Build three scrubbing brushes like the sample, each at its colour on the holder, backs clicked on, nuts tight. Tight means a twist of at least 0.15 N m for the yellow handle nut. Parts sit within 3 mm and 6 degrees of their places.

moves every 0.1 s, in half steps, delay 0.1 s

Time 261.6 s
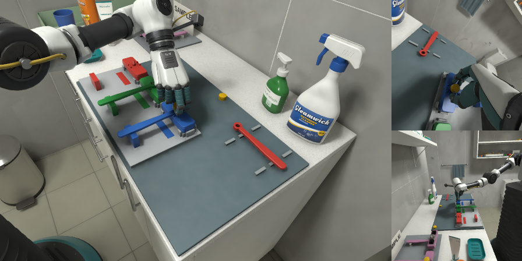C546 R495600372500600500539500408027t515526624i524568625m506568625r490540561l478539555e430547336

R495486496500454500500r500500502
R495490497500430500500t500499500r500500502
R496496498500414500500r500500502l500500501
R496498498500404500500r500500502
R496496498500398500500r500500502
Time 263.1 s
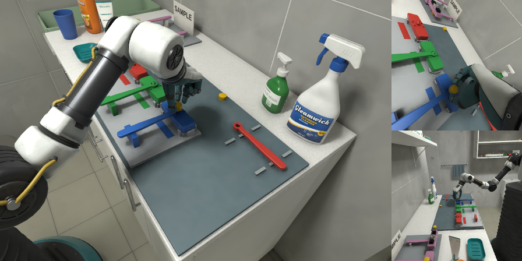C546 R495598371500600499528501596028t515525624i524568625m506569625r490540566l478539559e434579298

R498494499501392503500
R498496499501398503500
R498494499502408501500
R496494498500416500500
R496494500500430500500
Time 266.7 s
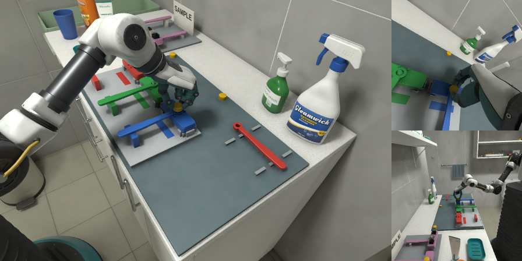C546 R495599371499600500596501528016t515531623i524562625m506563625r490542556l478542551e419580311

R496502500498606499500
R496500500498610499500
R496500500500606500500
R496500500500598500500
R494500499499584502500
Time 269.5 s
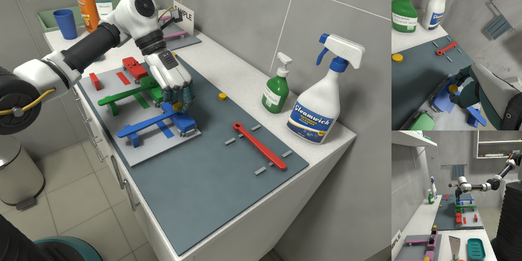C546 R495599371499600501579501439025t515527624i524566625m506568625r490542558l478541553e422566327

R498496499501396498500r500498503l501498503
R498496499501394498500i500501500r500499503l501500502
R498496499500394500500r500500502l500500502
R498496499500392500500r500500502
R498496499500394500500r500500502l500500502
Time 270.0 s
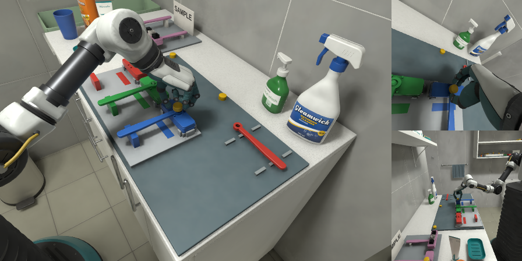C546 R495599371499600500596501529027t515526624i524568625m506568625r490539563l479540556e419580311

R496496498500394500500
R496496498502392501500r500501501l501500502
R498496499502392501500r500501501
R498494499501394503500r500501501
R498496499499394502500
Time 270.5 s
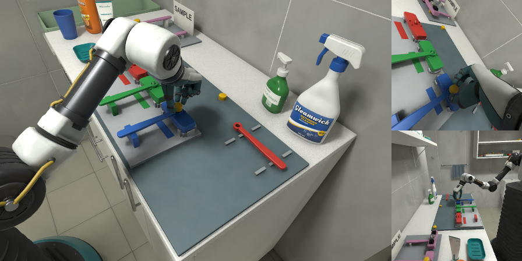C546 R495599370501600499532500595027t515526624i524568625m506568625r490540565l479539559e435579297

R498494499501394503500
R498494499501398503500
R498494499502410501500
R496494500502420501500
R494494499500434500500
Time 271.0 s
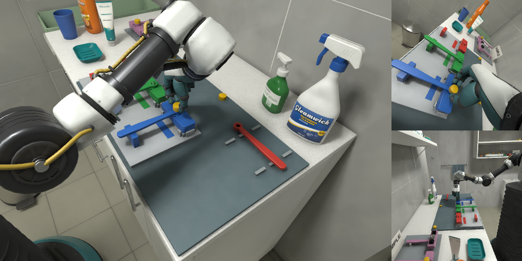C546 R495599370500600500445501584027t515526624i524568625m506568625r490540566l479539559e449563305

R496494498500450500500
R496496498500472500500
hold
hold
hold
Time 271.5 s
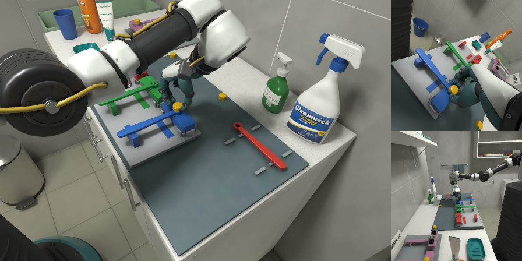C546 R495599371500600500418500558027t515526624i524568625m506568625r490540566l479539559e452550315

hold
hold
Rt500503500i499496500m500496500
R496494498500498500500t500504500m500495500
Ri500496500
R496496498t500503500i500496500m500495500
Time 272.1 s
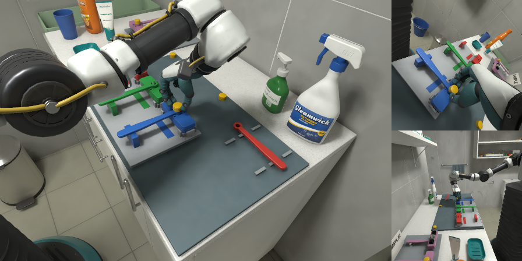C546 R495598370500600500418500558022t515528624i524566625m506565625r490540566l479539559e452549315

R496500498t500503500i500496500m500499500
R496500498i500499499m500498499
R496502498t501510497i499497498m500495497r500500498l500500498
R496502498500504500500t502517494i499493497m499491496r500500497
R496502498500516500500t502518494l501500497
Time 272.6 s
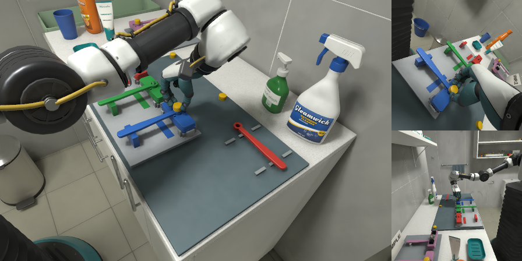C546 R495599370500600500418500557018t515530624i524563625m507563625r490540566l479539559e452549316

R496502498498534499500i499492498m499491497r500500497
R496502498498556499500r500500497l501500498
R495502497500574500500l500500498
R495502497500588500500r500500497l500500498
R496502498500598500500
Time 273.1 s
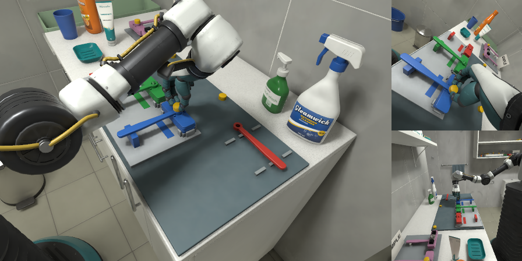C546 R495599370500600499444501583016t515531624i524562625m506562625r490540561l479539555e449562306

R496502498500606500500r500501497l500501498
R494502499500608500500
R496502500500608500500
R496502500500608500500r499501498l500501498
R496502500498608499500
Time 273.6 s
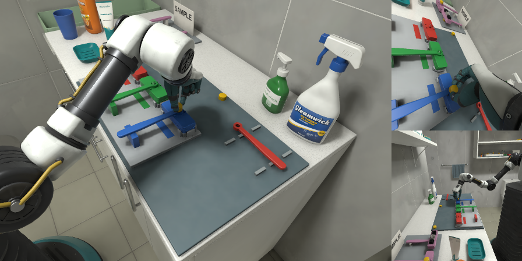C546 R495599370499600500531501595016t515531623i524562625m506562625r490541558l479540553e436578297

R496502500498608499500
R496502500498608499500r500502499l500501499
R496502500498610499500
R496502500498610499500
R496502500498608499500
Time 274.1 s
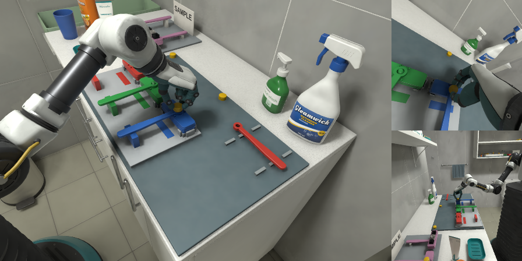C546 R495599371499600501598501520016t515531623i524562625m506562625r490543556l478542551e418579314

R497502501498606499500
R497502501498606499500
R496502498498604499500
R496502498498598499500
R496500498497588501500
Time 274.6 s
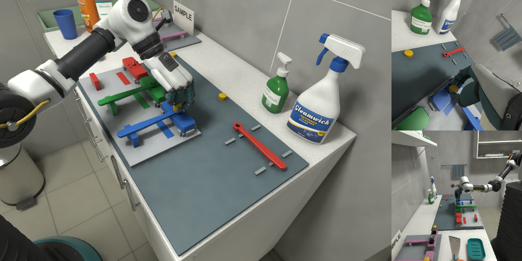C546 R495599371500600501580501440016t515531624i524562625m506562625r490543556l478542551e422566327

R496500498499570502500
R496500498500546500500
R495500497500524500500
hold
hold
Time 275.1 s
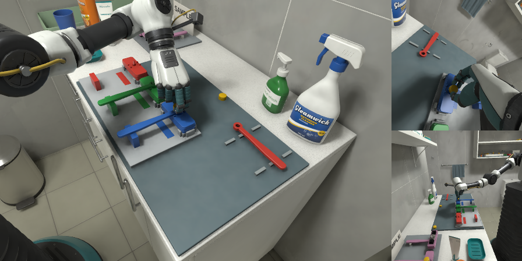C546 R495599371500600500540500408016t515531624i524562625m506562625r490543556l478542551e430549335

R496500498t501516495m500493497
Rt500507498i499497499m500497499
Rt500499500i500501500m500501500
Rt500497500i500503500m500503500
Rt500497500i500504500m500503500
hold
Ri500501500
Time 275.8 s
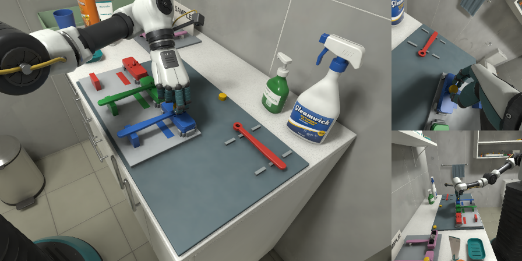C546 R495599371500600500539500408022t515528624i524565625m506565625r490543556l478542551e430549335

Rm500501500
Rt500499500i500501500m500502500r500499502l500499501
R498494499500488500500r500498506l501498505
R496492498500472500500t500498501i500502501r500499505l500498504
R496492500500448500500r500499503l501498506
R496494500500428500500m501501500r500498503
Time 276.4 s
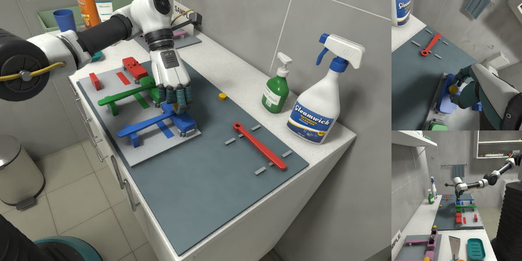C546 R495599371499600500547501412026t515526624i524567625m506567625r490541560l478540554e428553334

R496496498500412500500r500498504l501499504
R497498496501400498500
R497496496501396498500
R496496498500394500500r500501501
R498496499500394500500r500501501
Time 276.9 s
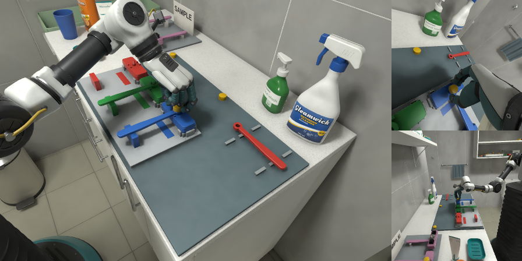C546 R495599370499600500596501471028t514525625i524568626m507568625r490539565l479539559e419573321

R498496499500394500500r500501501
R498496499501392498500
R498496499500392500500
R498496499502394501500
R498496499502394501500
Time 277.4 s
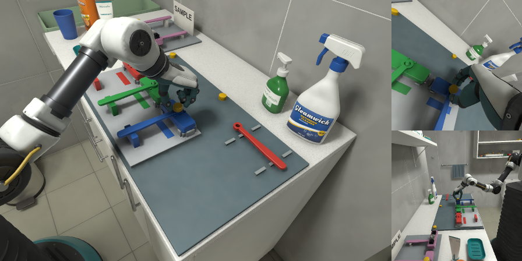C546 R495599370500600499579501561028t515525625i524568626m507568625r490540566l479539559e424582305

R496496498502394501500
R498494499499392502500
R498496499499394502500
R497494501501392503500
R498494499501398503500
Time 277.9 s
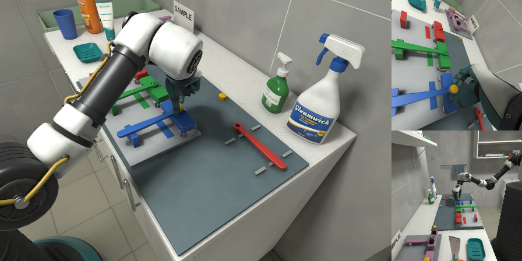C546 R495599370501600499496501600028t515525625i524568626m507568625r490540566l479539559e441574297

R498492499501408503500
R496494498500418500500
R494494499500432500500
R496494498500448500500
R496496498500470500500
